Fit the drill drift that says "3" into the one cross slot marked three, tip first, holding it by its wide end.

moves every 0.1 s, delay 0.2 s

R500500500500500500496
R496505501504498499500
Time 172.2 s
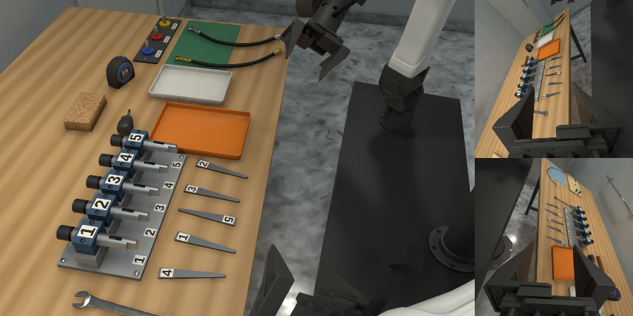C546 R531616425453550428414458527075 L517615322481546587588546495075

R490512503510496498495
R483518501515492497500
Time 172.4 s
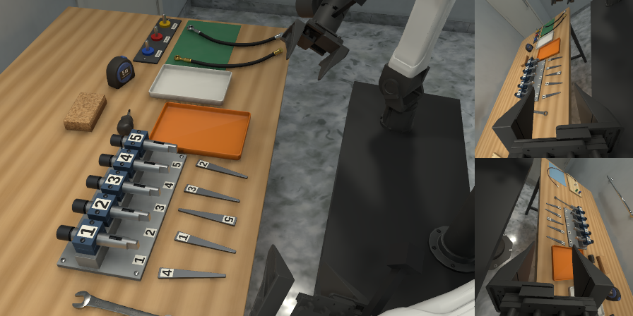C546 R531616425453550427413458527071 L517615322481546587589546495075

R476520497520488497496
R472520494523485498500
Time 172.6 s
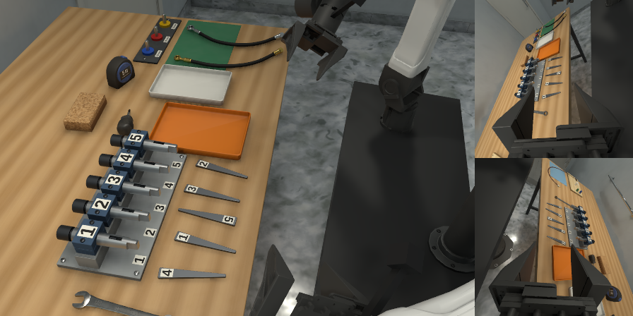C546 R530618424456553427412459523066 L517615323481546587589546495075

R470520492524485499495
R470521491524485499500
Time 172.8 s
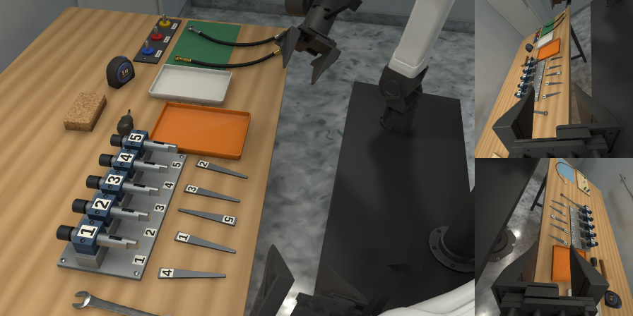C546 R527619422463560429410457511062 L517615323481546587589546495075

R469522492525485499496
R469522492525485499500
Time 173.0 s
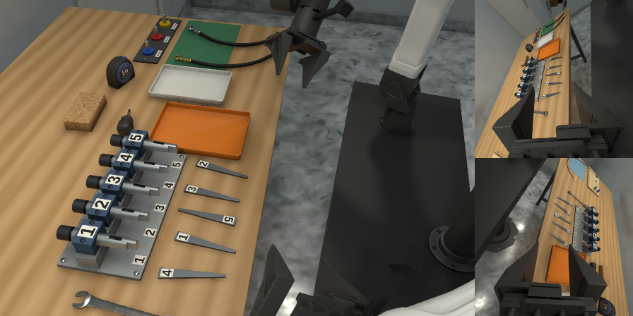C546 R524621420469567432410457499057 L517615323481546587589546495075

R469522493526486500496
R469522492526486501500
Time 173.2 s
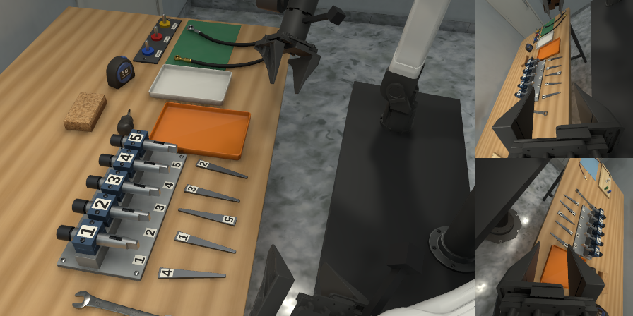C546 R520624417475573437410458486053 L517615323481546587589546495075

R469521492526487503495
R468521493526487504500
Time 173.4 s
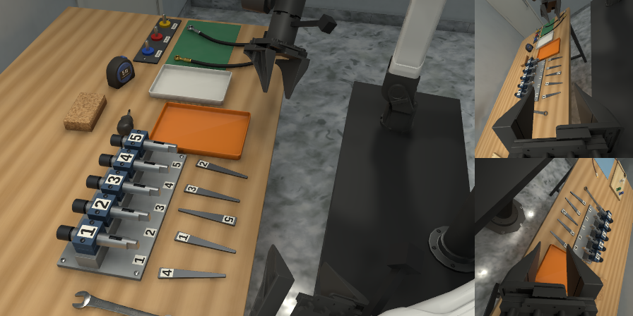C546 R517626415480580443412460474049 L517615323481546587589546495075

R467520494526487505496
R466520494527487506500
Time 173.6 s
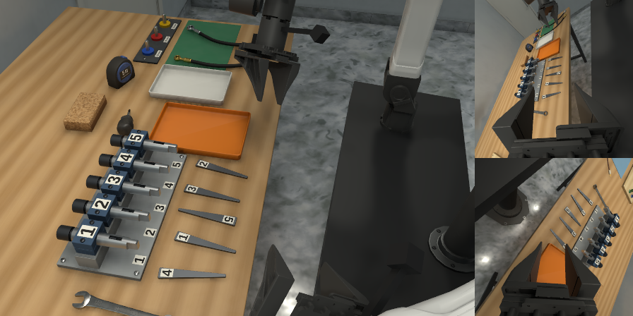C546 R514628413483584448414461465044 L517615323481546587589546495075

R466520494527486508495
R465520493527485510500
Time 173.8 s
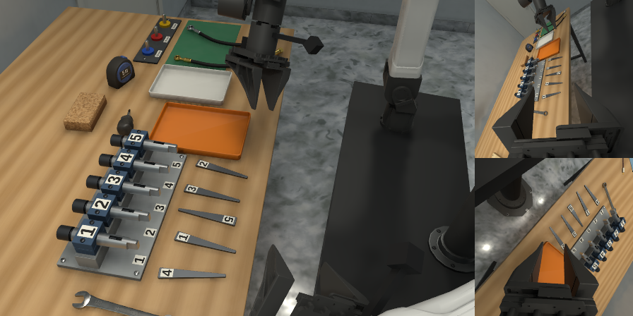C546 R510631411486590458419465452040 L517615323481546587589546495075

R464519493527485511496
R462518493527486512500
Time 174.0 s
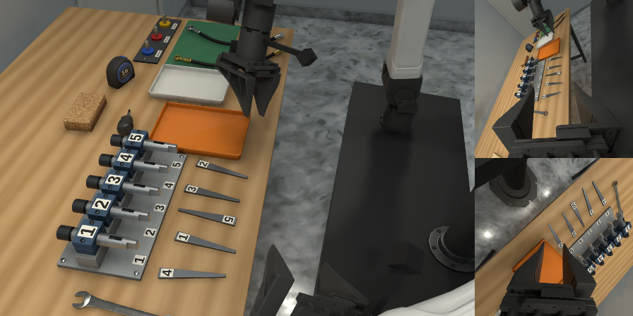C546 R507633408486593467425468442035 L517615323481546587589546495075

R461517493526486514496
R461516493526487515500
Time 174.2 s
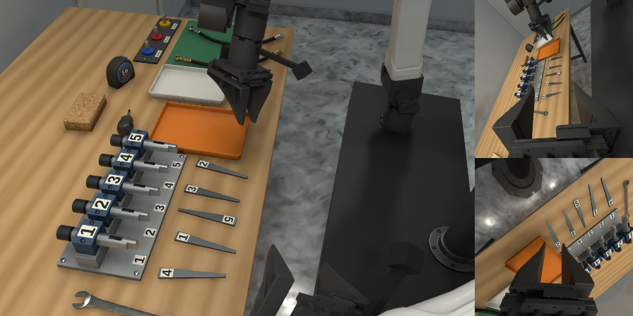C546 R503635406485596476430472434031 L517615323481546587589546495075

R461515492525487517495
R463518492525488517500
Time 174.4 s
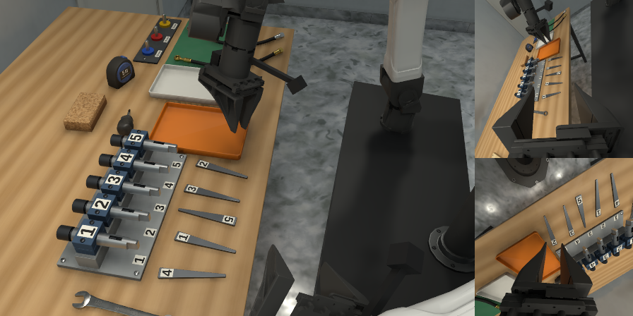C546 R499638404481597485437476426027 L517615323481546587589546495075

R465522493525488517496
R465524492525488517500
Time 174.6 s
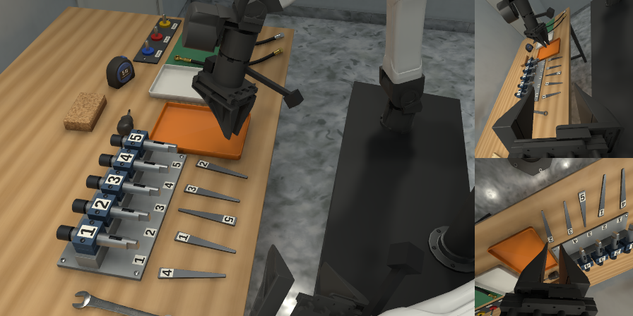C546 R496640402476597494443481420022 L517615323481546587589546495075

R463524491524489519495
R462522490523490521500
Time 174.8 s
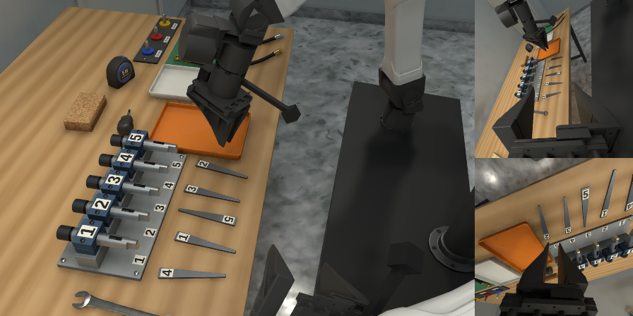C546 R492643400469595502449486415018 L517615323481546587589546495075

R462519490521490523496
R465520491520491523500
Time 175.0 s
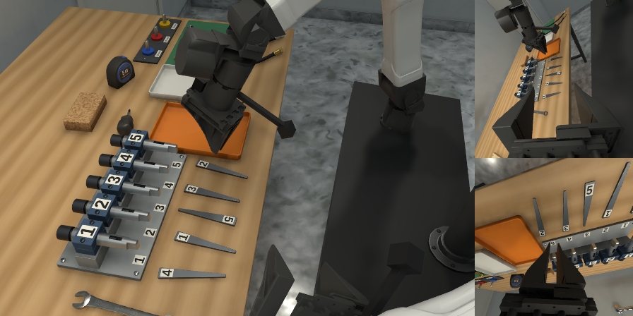C546 R488645398461592509455490411013 L517615323481546587589546495075

R469522491519492522500
R473523492517493520500
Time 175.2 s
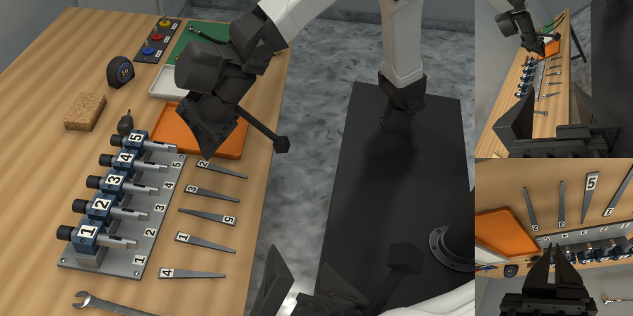C546 R483647395452586515460493409008 L517615323481546587589546495075

R479522493515494517500
R484519495512495514500
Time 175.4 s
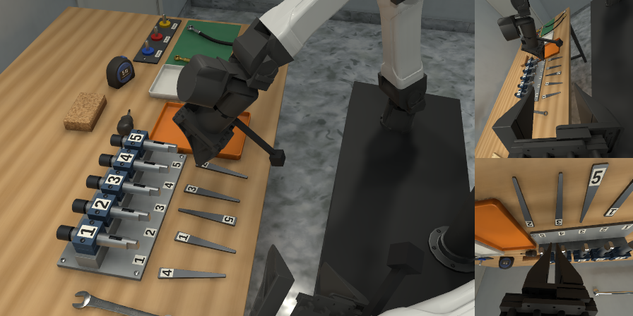C546 R480650394444581519464496407008 L517615323481546587589546495075

R489516497510496511500
R493513498
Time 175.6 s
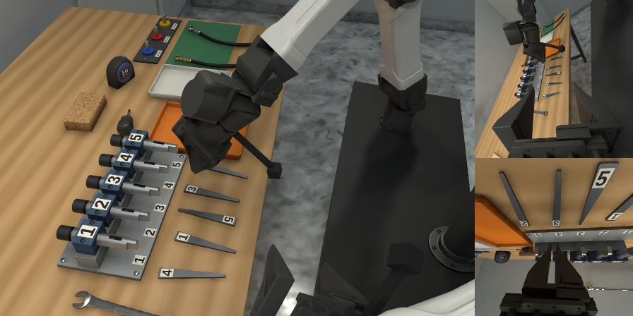C546 R478652392438576521467499406008 L517615323481546587589546495075

hold
R498508499
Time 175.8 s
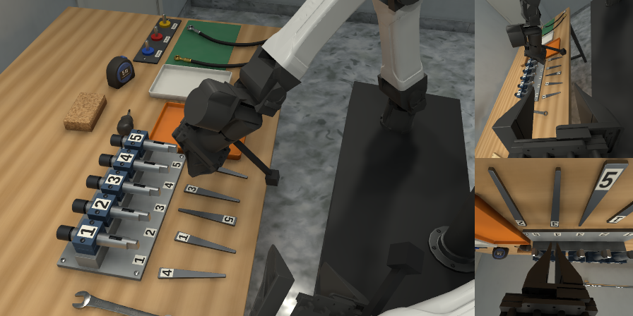C546 R477653392435572523468501405008 L517615323481546587589546495075

R500505499502499501500
R501506498
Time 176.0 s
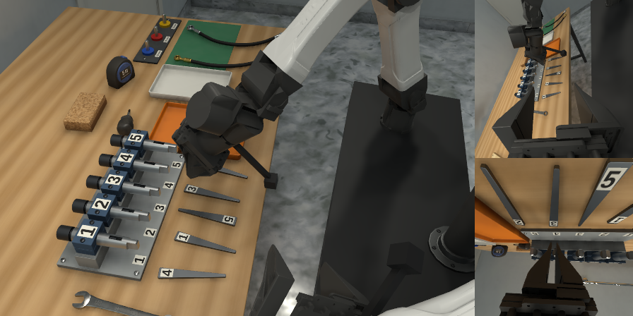C546 R476653392433571523468501405008 L517615323481546587589546495075

R502506498
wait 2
R490509498500497501500
R480515498499495501500
R479528502500494500500
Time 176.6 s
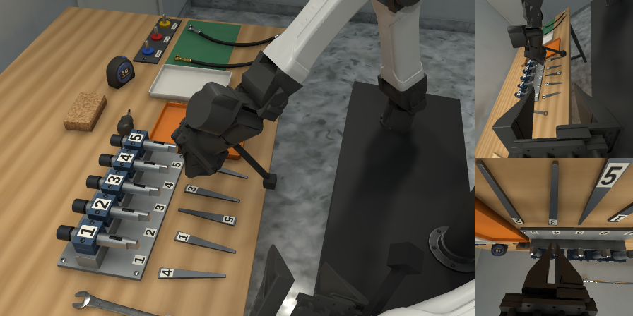C546 R476653392433570523468501405008 L517615323481546587589546495075

R484540504500494497500
R490540507501496497500
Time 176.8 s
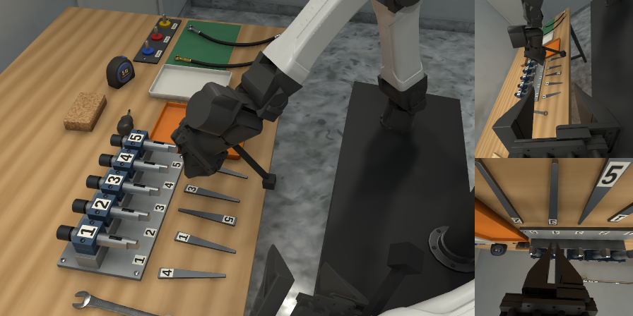C546 R475655392432570523469501405008 L517615323481546587589546495075

R495533505501497497500
R498524502500498498500
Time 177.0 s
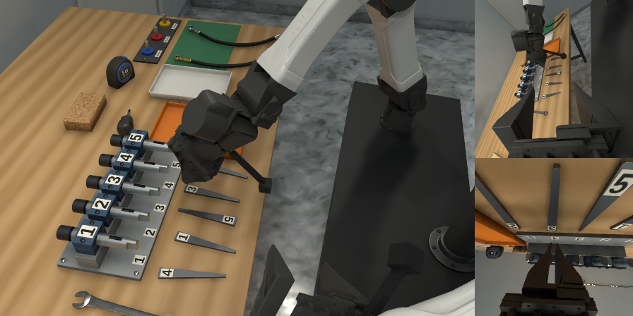C546 R473661393434572522471503404008 L517615323481546587589546495075

hold
R508510500499501498500
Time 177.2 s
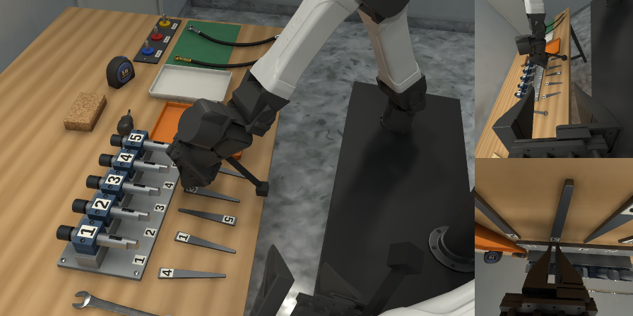C546 R472664394434572522471503404008 L517615323481546587589546495075

R516502499499502498500
R529503496499503495500
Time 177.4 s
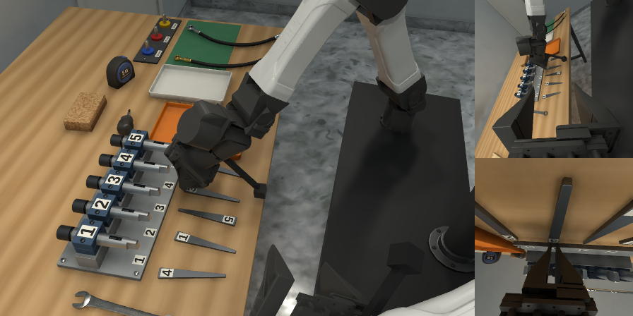C546 R472664393433571522472503404008 L517615323481546587589546495075

R542505494498502491500
R554507490498500487500
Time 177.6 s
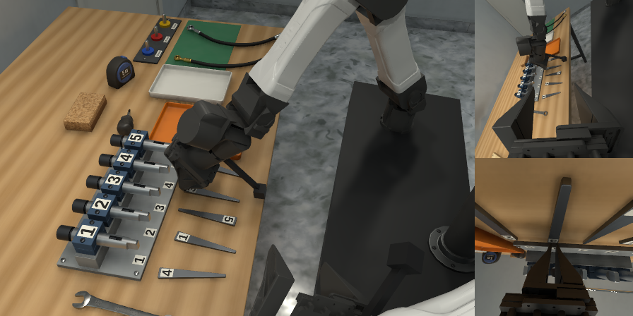C546 R472664393433571522471502404008 L517615322481546587589546495075

R561508488497499483500
R562508488496498480500
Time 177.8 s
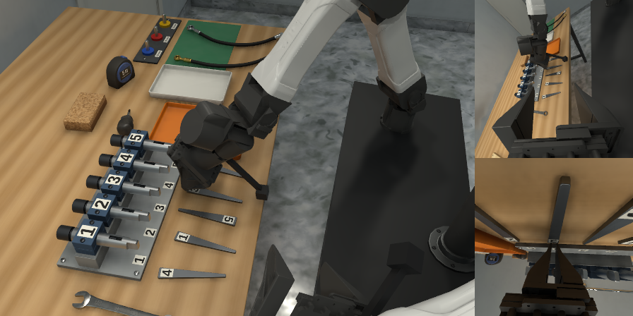C546 R476664392434572521470501405008 L517615323481546587589546495075

R561509489496499478500
R556512493496499474500
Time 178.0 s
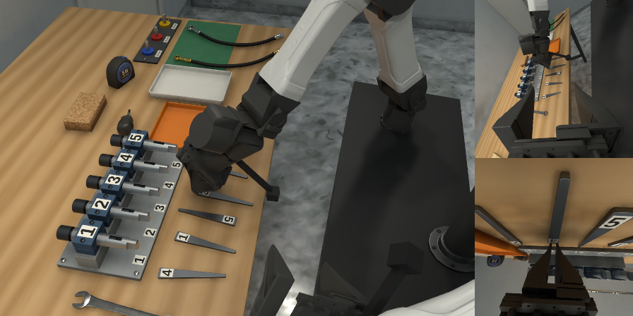C546 R481664390437575520471501404008 L517615323481546587589546495075

R550515497496500471500
R544510500496499468500
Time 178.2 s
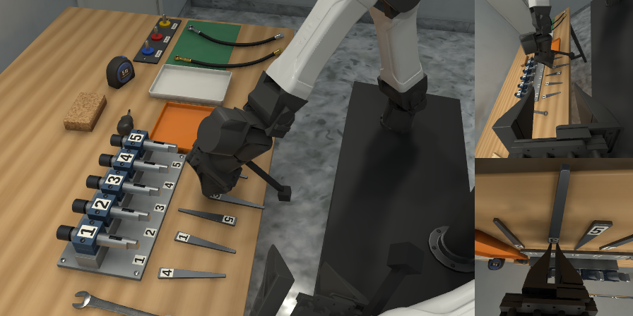C546 R486664388442579518471501404008 L517615323481546587589546495075

R540504501496498465500
R535497501494498465500
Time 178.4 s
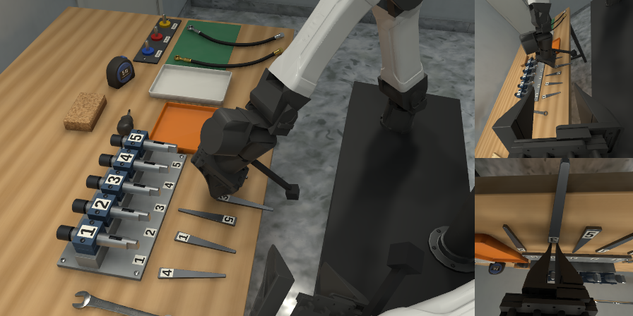C546 R490664387447583517472502404008 L517615323481546587589546495075

R528491501493500466524
R526488500492500467500
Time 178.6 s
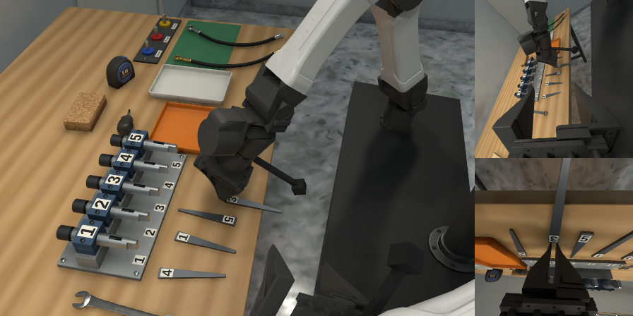C546 R494664387459590514473503404008 L517615323481546587589546495075

R525490497491500467500
R528495497491500466500
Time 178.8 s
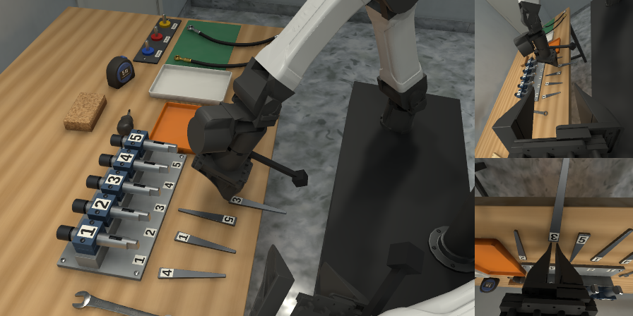C546 R495662387470595511473503404028 L517615323481546587589546495075

R530499498492500465500
R531500499492500465500
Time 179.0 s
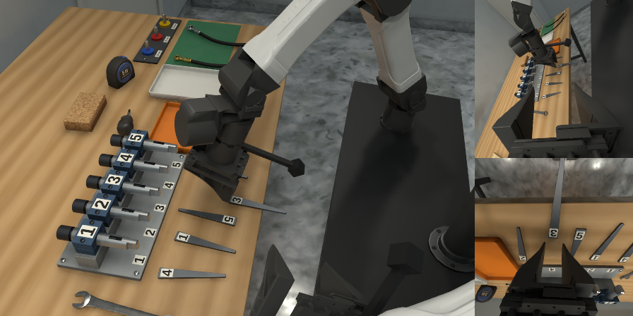C546 R496659386481598507473502404032 L517615323481546587589546495075

R529499500492500466500
R524498500492501468500
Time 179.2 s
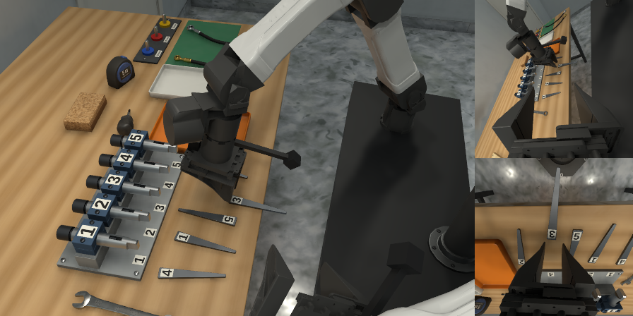C546 R498659385494600503473501404032 L517615323481546587589546495075

R518498500492501470500
R510500500492501476500
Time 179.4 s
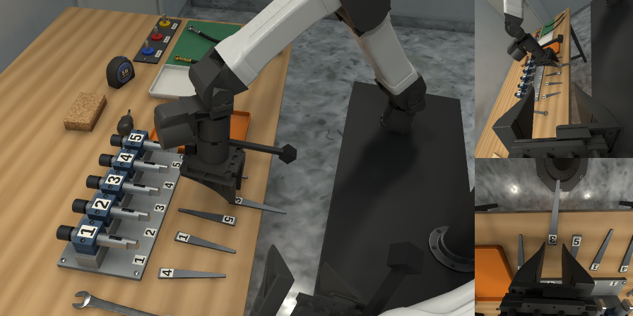C546 R500659385508600500473502404032 L517615323481546587589546495075

R505503500493501481500
hold
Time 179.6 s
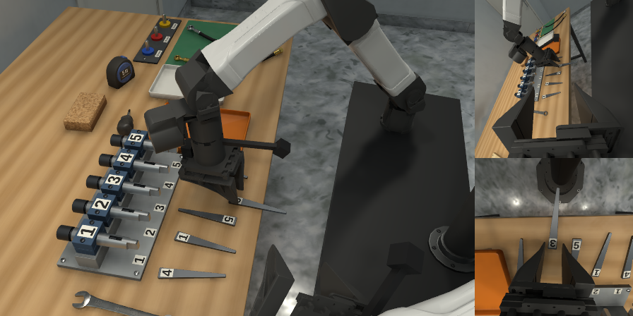C546 R501659385519598496472502404032 L517615323481546587589546495075

hold
R505499501498500494500
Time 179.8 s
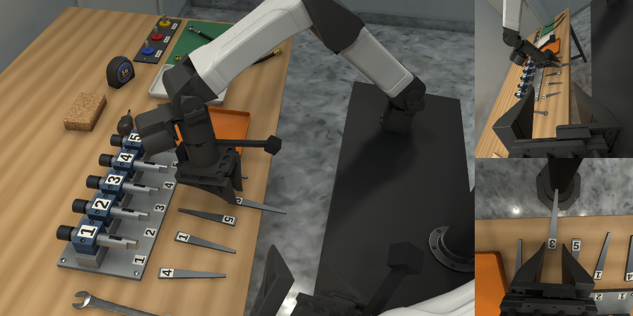C546 R500660385526596493471501404032 L517615323481546587589546495075

R503498501499500497500
R500499501
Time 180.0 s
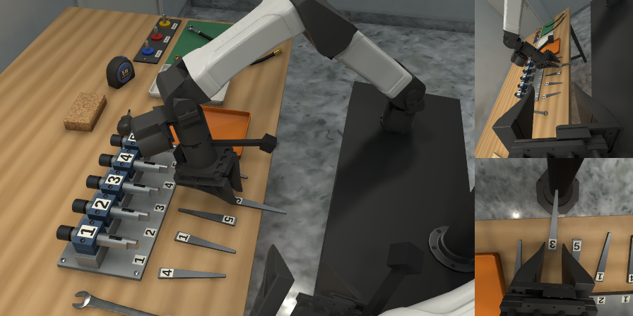C546 R501660385529595492471501404032 L517615323481546587589546495075

hold
hold
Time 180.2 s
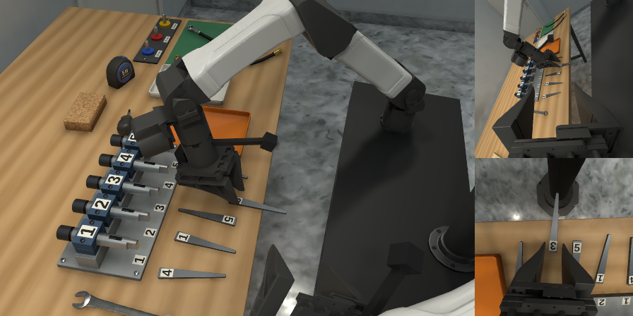C546 R501659385529595492471501404032 L517615323481546587589546495075

R503510500498499498500
R507520499497499497500
R507524500496499496500
R507527500
R506524501
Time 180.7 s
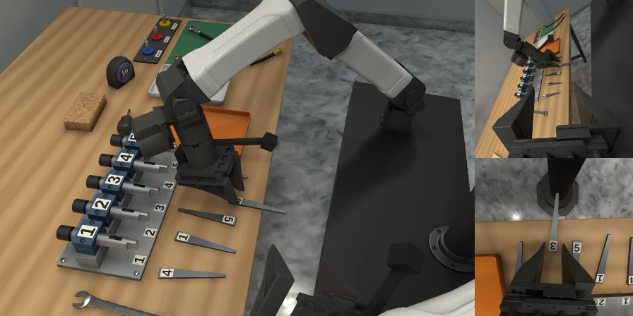C546 R502661384530595492472500404032 L517615323481546587589546495075

R503521501498499497500
hold
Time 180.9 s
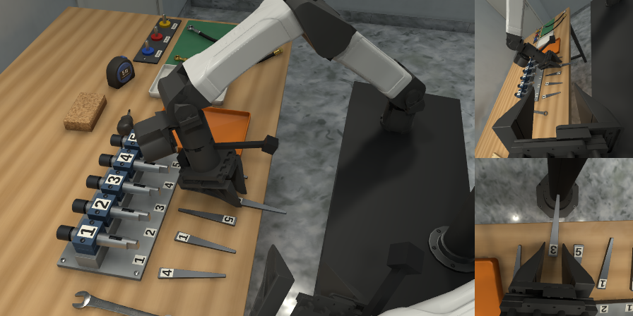C546 R503663384531595491472500404032 L517615323481546587589546495075

R503516502499500498478
hold
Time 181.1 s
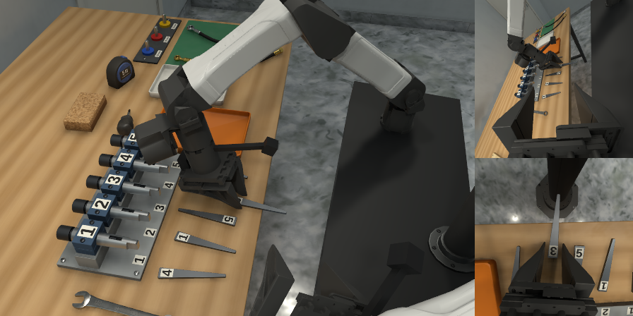C546 R503663384531595491472500404032 L517615323481546587589546495075

hold
R502516500499500498500
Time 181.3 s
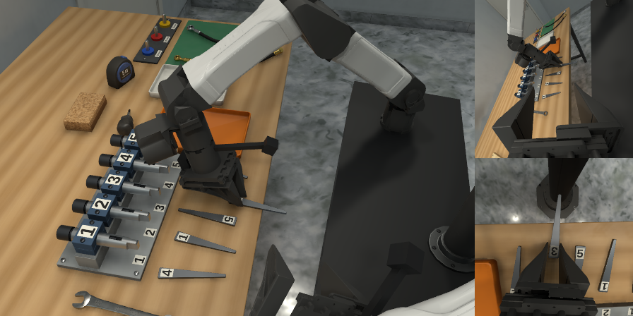C546 R503663385532594491472500404017 L517615323481546587589546495075

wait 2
R501492499496498500500
R499470498492497502500
R497454496488494505500
R493441495483492507500
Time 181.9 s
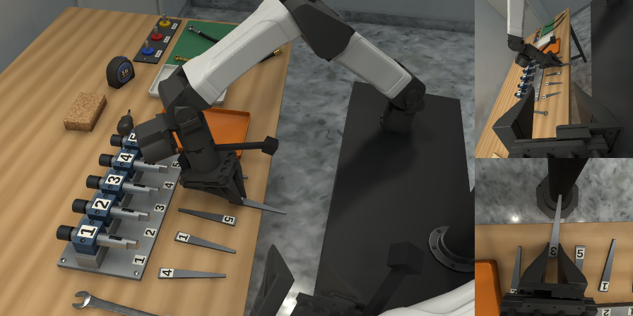C546 R503663385532594491473500404017 L517615323481546587589546495075

R488431494479490511500
R484431493477489514500
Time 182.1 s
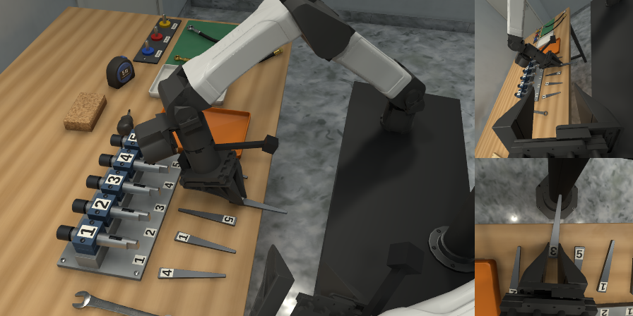C546 R503661384532594488475496403017 L517615323481546587589546495075

R480437493475487517500
R478445493476486519500
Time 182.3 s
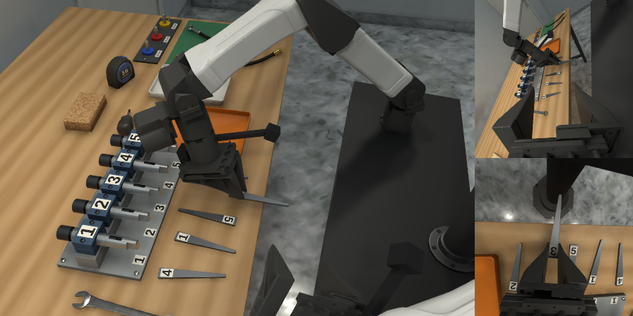C546 R502653384528594482479488403017 L517615323481546587589546495075

R474451493476485520500
R469454492477485522500
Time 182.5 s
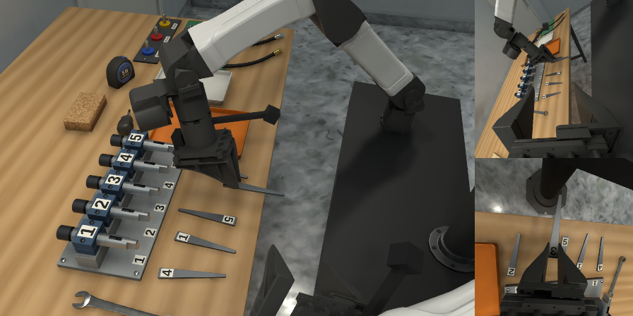C546 R499646383522594474486477404017 L517615323481546587589546495075

R466455492477485525500
R467454492477484526500
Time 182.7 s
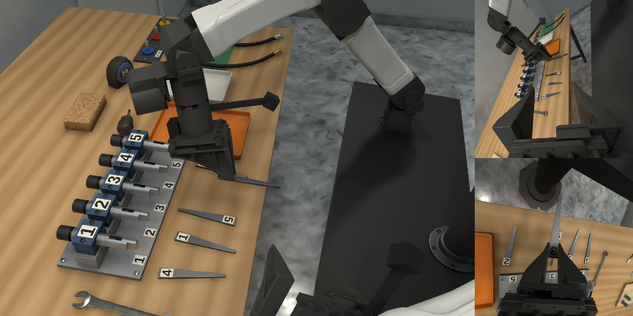C546 R496642383518593467493468406017 L517615323481546587589546495075

R468453493477484528500
R468453493477483529500
